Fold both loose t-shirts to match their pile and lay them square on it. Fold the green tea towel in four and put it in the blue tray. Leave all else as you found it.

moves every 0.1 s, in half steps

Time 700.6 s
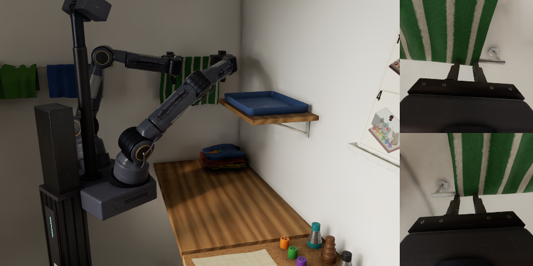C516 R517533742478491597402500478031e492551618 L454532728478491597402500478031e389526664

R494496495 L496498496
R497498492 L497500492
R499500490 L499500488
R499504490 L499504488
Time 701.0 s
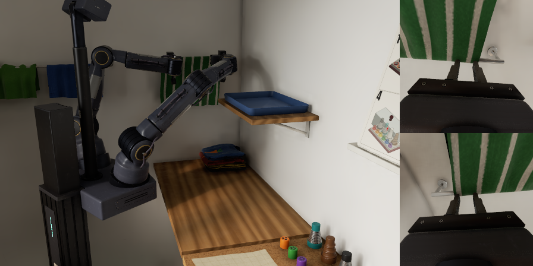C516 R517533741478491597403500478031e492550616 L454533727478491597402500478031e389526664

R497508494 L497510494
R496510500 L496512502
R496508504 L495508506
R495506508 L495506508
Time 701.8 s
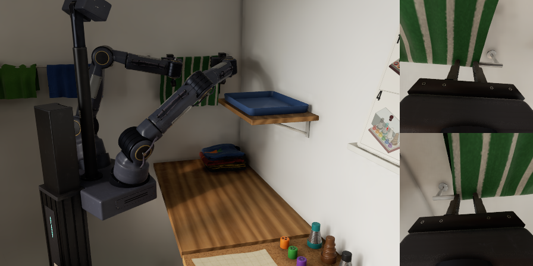C516 R516535742478491597403500478031e493551616 L454535728478491597402500478031e389526664

hold
hold
hold
hold
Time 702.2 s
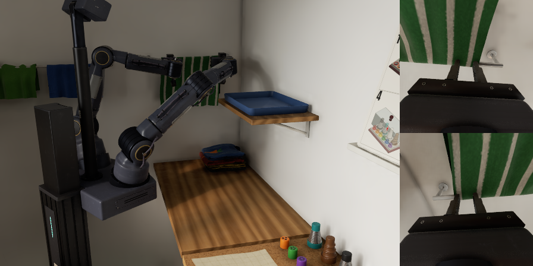C516 R517535742478491597403500478031e493551616 L454535728478491597402500478031e389526664

hold
hold
hold
hold
hold
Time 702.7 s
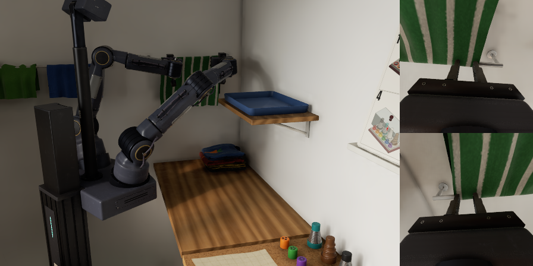C516 R516535742478491597403500478031e493551616 L454535728478491597402500478031e389526664

hold
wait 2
R496498502
R496498504 L496498504
R493498505 L495498506
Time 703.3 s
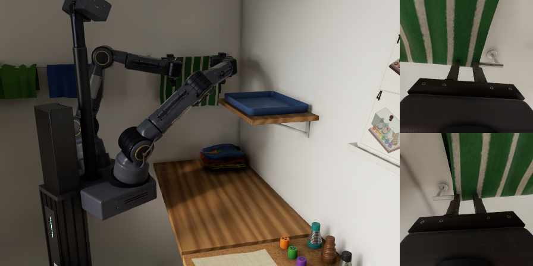C516 R516535742478491597403500478031e493551616 L454535728478491597402500478031e389526664

R493498505 L495498506
R493498505 L496498504
L495500506
R493498505 L493500505
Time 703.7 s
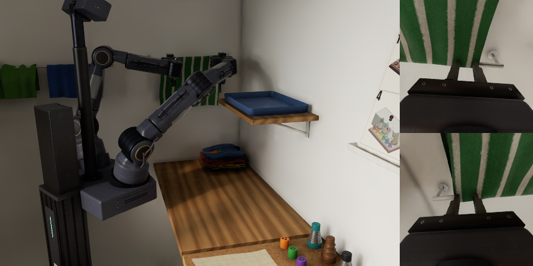C516 R516535742478491597402500478031e493551617 L454535728478491597402500478031e389526664

R493498505500500500494 L493500505498500500495
R493498507
L495498508
hold
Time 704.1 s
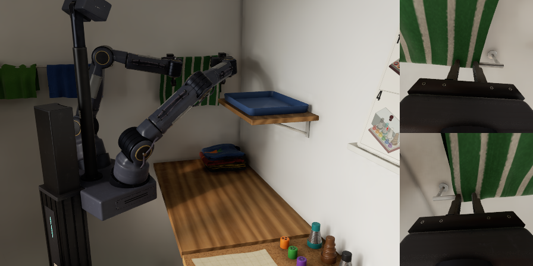C516 R517535742478491597402500478025e493551617 L454535728478491597402500478027e389526664

hold
R491498505 L493500505
R491498505500500500496 L493500505500500500495
R489498507 L495500508
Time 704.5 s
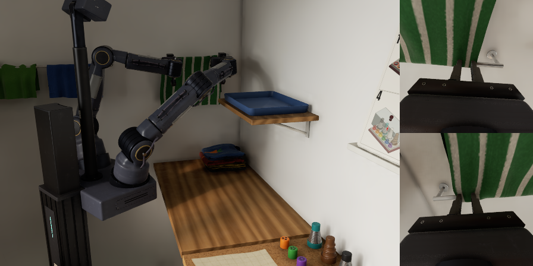C516 R517535742479491597402500479022e493551617 L453535728478491597402500478021e389526664

R487498505500498500495 L499500508500500500496
R485498505 L501500508
R485498505500500500495 L501498508500500500494
R485496505 L499498508
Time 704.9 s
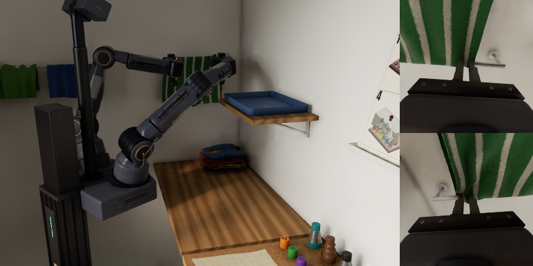C516 R516535742479491597402499479012e492551616 L455535729478491597403499478012e390526664

R485496505500498498497 L499500508500500498497
R485498505 L499500508
R485498507500498500497 L499500508500500500497
R485498505 L499500506
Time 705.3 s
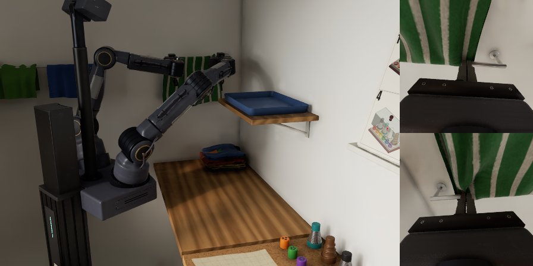C516 R515535742478491597402500478002e492550616 L456535729478491597403500478001e391527664

R485498505498500500497 L501500508
R485500505 L501500508
R483500506 L499498506
L497498506
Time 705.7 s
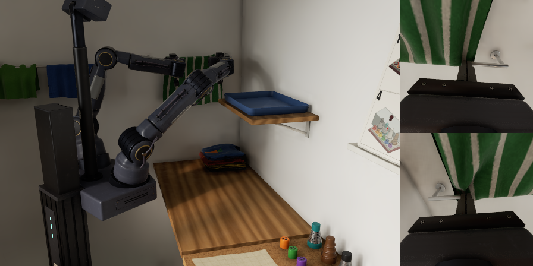C516 R514535742479491597402499479001e492550615 L457535729478491597403500478001e392527664

R487498505
L495500508
hold
L495500506
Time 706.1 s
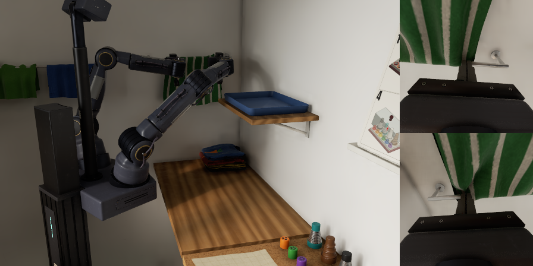C516 R513535742479492597402499479001e492549615 L457535729478491597403500478001e393527664

hold
hold
hold
hold
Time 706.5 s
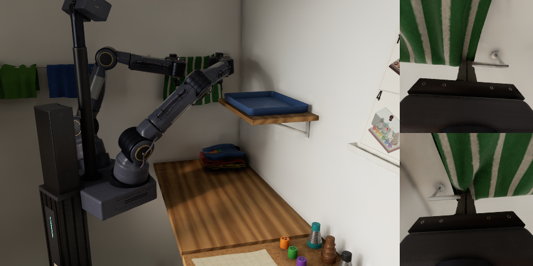C516 R513535742479492597402499479001e492549615 L457535729478491597403500478001e393527664

hold
hold
L496498502
L498498498498500500506
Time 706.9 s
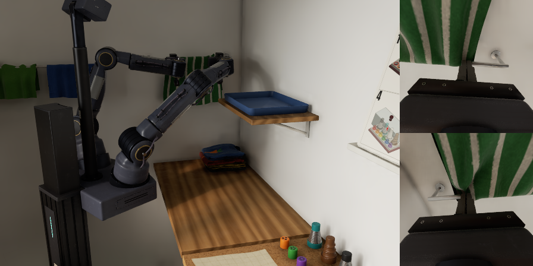C516 R513535742479492597402499479001e492549615 L457535729478491597403500478000e393527664

L501498494
L503500488500498500520
L507500491
L511500495500500500529
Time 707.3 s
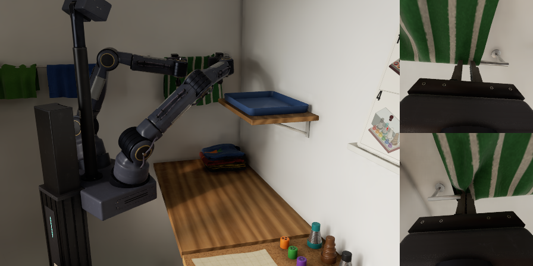C516 R513535742479492597402499479001e492549615 L459535727477491597403500477024e395528663

L510498501
L508498505500500500504
L503498508
L501498510
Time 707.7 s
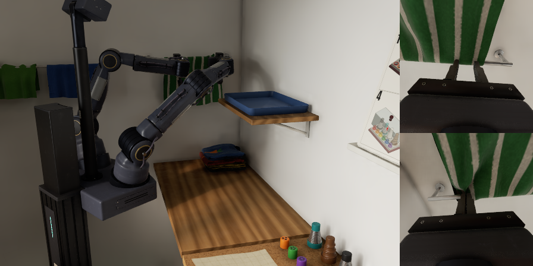C516 R513535742479492597402499479001e492549614 L461535728477491597403499477035e397529663

hold
hold
hold
hold
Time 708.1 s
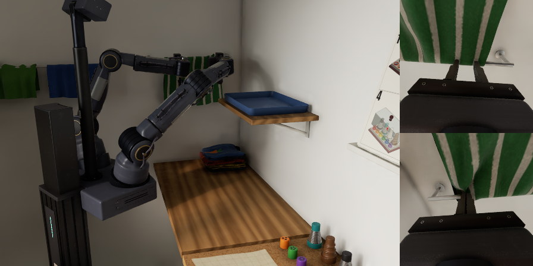C516 R513535742479492597402499479001e492549614 L462535729477491597403499477035e397529663

hold
L494500501
hold
hold
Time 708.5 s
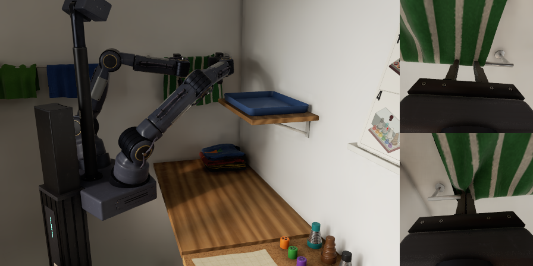C516 R513535742479492597402499479001e492549614 L461535729477491597403499477035e397529663

hold
L496498504
L493498505
L493498507
L493498507
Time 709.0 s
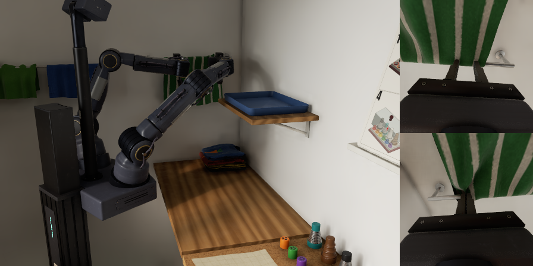C516 R513535742479492597402499479001e492549614 L461535730477491597403499477035e397529664

L495498508
L493498507
L493498509
hold
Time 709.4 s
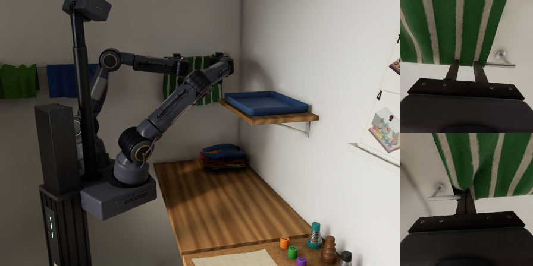C516 R513535742479492597402499479001e492549615 L461535730477491597403499477035e397529664

L493500507
hold
hold
L493498509
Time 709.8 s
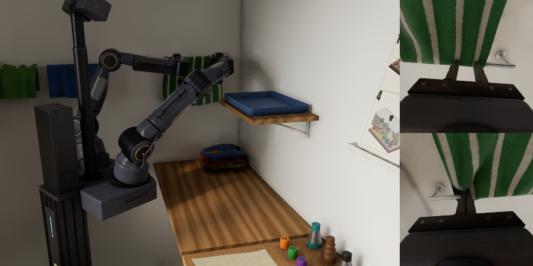C516 R513535742479492597402499479001e492549615 L461535730477491597403499477035e397529664

hold
hold
hold
hold
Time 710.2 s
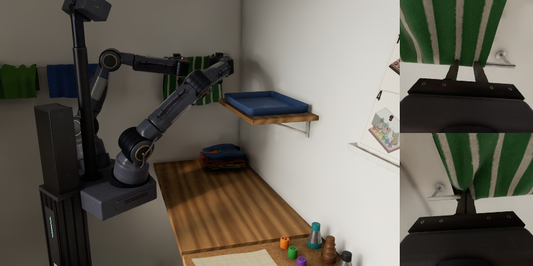C516 R513535742479492597402499479001e492549615 L461535730477491597403499477035e397529664

hold
hold
hold
hold
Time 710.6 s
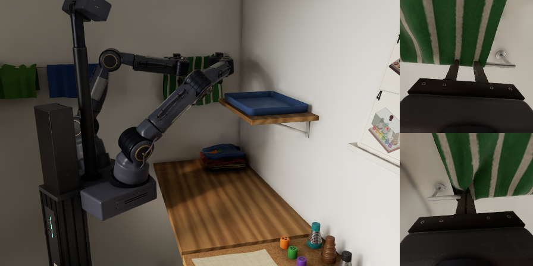C516 R513535742479492597402499479001e492549615 L461535730477491597403499477035e397529664

L493500507
hold
L493498507500500498492
hold
hold
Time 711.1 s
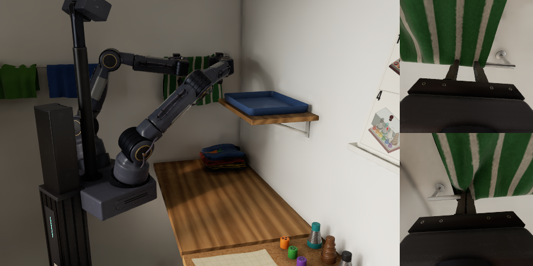C516 R513535742479491597402499479001e492549615 L461535730478491597403500478035e397529664

hold
L493500509500498500504
L493500507500498500503
L493498507500500500497
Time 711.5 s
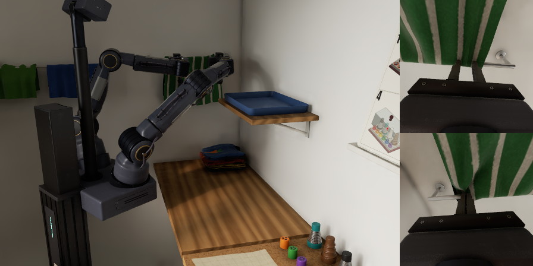C516 R513535742479492597402499479001e492549615 L461535730477491597403500477027e397529664

L493498509
hold
L493500507
hold
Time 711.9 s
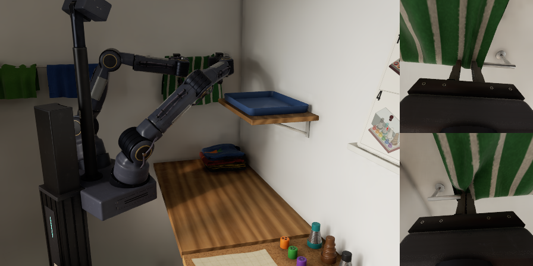C516 R513535742479492597402499479001e492549615 L461535730478491597403500478024e397529664

hold
L493498507500498500493
hold
L493498509500500500496
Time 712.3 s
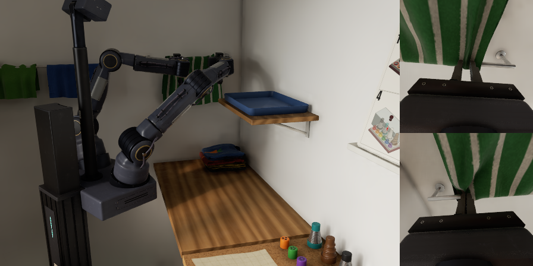C516 R513535742479491597402499479001e492549615 L461535730477491597403500477017e397529664

hold
L493498507498500500495
hold
L493500507500498500497
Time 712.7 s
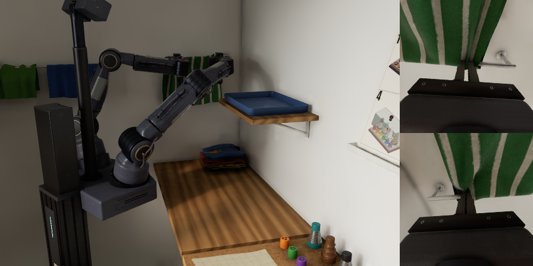C516 R513535742479492597402499479001e492549615 L461535730478491597403500478002e397529664

hold
L493498509500500500497
L493498507
hold
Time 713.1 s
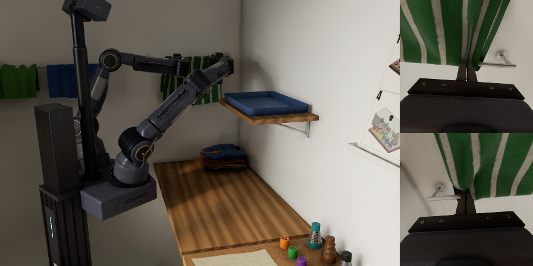C516 R513535742479492597402499479001e492549615 L461535730478491597403499478002e397529664

hold
hold
hold
hold
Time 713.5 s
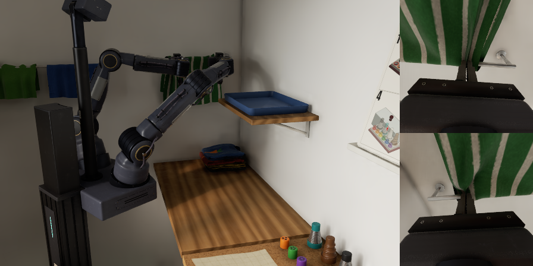C516 R513535742479492597402499479001e492549615 L461535730478491597403499477002e397529664

hold
hold
hold
hold
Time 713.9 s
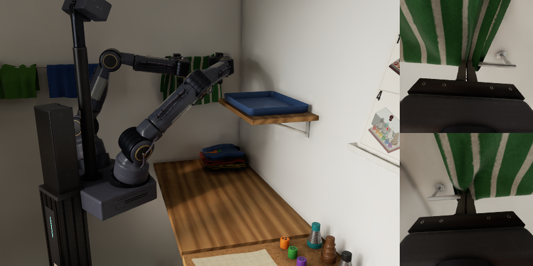C516 R513535742479492597402499479001e492549615 L461535730478491597403499477002e397529664

hold
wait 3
R492496501 L496496502
R495490493498498498500 L496492496498500498500
R496484483496498498500 L498486484494500497500
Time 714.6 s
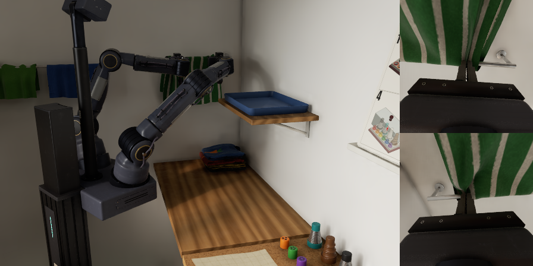C516 R513535741478492597402500478001e491549614 L462534730477492597403500477002e397529664

R499482474494500497500 L499482472494502497500
R501480466494502499500 L500480464494504499500
R501478466492504499500 L499480466494504499500
R499478468492504497500 L499480468492504497500
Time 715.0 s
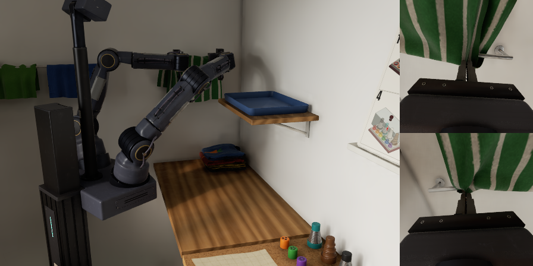C516 R514531735479497598402499479001e488544610 L462530724479497598402500479002e396529662

R497478470492504497500 L497480470492504497500
R497480470492504497500 L497480468492504499500
R495478469492504497500 L497480468494504499500
R493478469494504499500 L495480469494504499500
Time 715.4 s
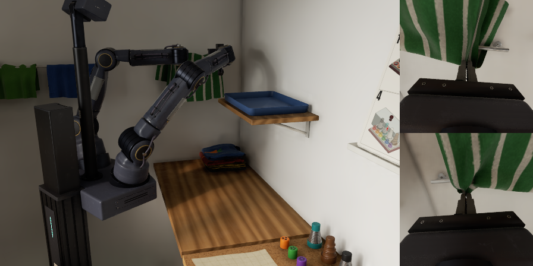C516 R514527728482503598402500482001e484540605 L462526717482503598402500482002e394528660

R493480471494504499500 L495482473494504499500
R494484477494504497500 L494484479494504497500
R493488485496502498500 L495488485
R495494493498500500500 L495492493498500500500
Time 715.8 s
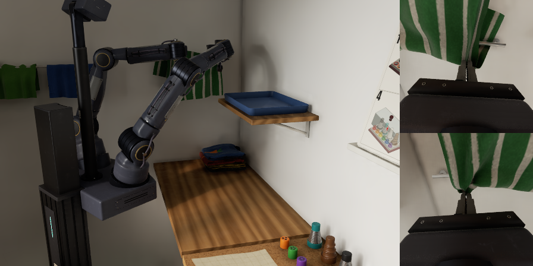C516 R514523723485507599401500485001e481537601 L462523712485507599401500485002e393528659

hold
R496498500
hold
hold
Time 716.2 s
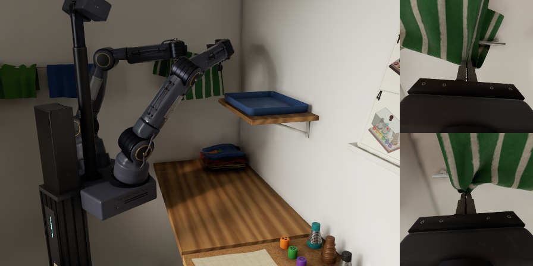C516 R514523723485507599401500485001e481536601 L462523712485507599401500485002e393528659

hold
hold
hold
hold
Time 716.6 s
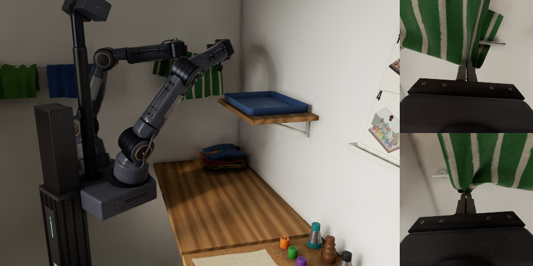C516 R514523723485507599401500485001e481536601 L462523712485507599401500485002e393528659

hold
hold
hold
hold
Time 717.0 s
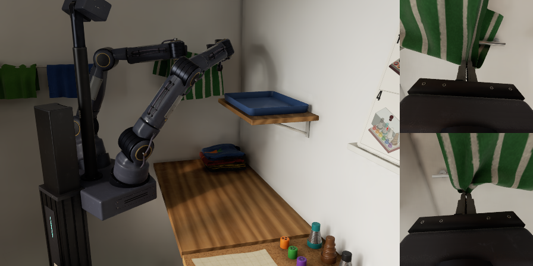C516 R514523723485507599401500485001e481536601 L462523712485507599401500485002e393528659

hold
hold
hold
hold
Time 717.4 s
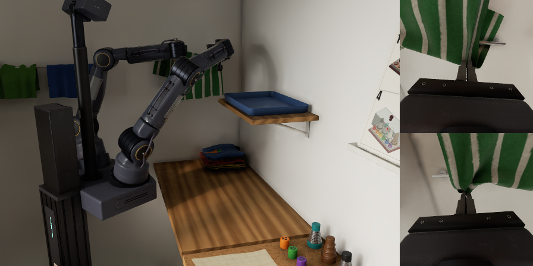C516 R514523723485507599401500485001e481536601 L462523712485507599401500485002e393528659

hold
hold
hold
hold
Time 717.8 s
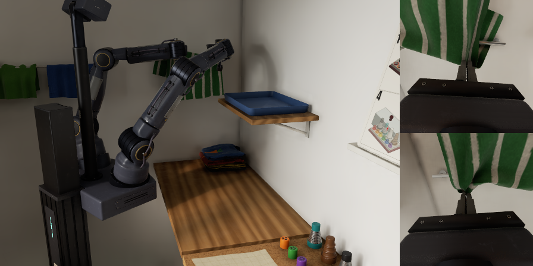C516 R514523723485507599401500485001e481536601 L462523712485507599401500485002e393528659

hold
hold
hold
B497497500
B489488500
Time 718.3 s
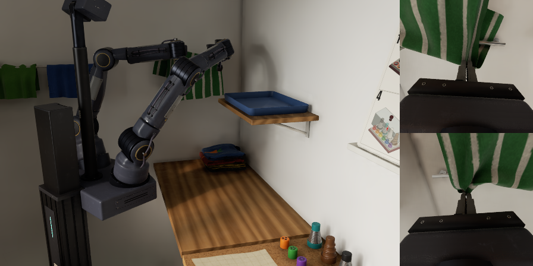C516 R514523723485507599401500485001e481536601 L462523712485507599401500485002e393528658

B479477500
B469467500
B463462500
B460459500
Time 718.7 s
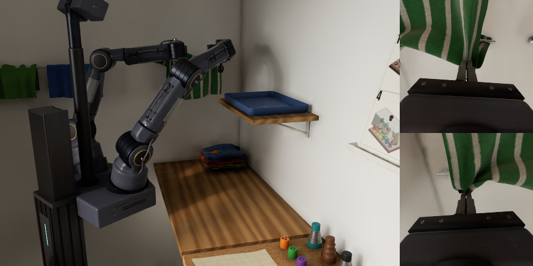C516 R514523705485507599401500485001e481536583 L462523693485507599401500485002e393527640

L500500502 B461459500
B465463500
B473471500
B482482500
